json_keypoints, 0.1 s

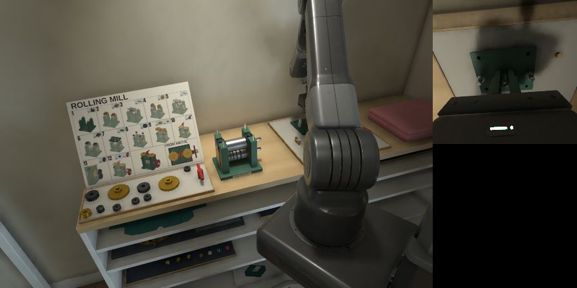R 378 -496 35, 0 0 -100, -49 -87 0, 15. Camera -110 457 629, 63 -55 -55, -70 -71 -9
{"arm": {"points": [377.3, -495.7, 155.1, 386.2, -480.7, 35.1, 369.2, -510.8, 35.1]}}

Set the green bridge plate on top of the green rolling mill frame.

{"arm": {"points": [379.1, -487.6, 172.3, 384.4, -478.8, 52.4, 374.6, -496.2, 52.3]}}
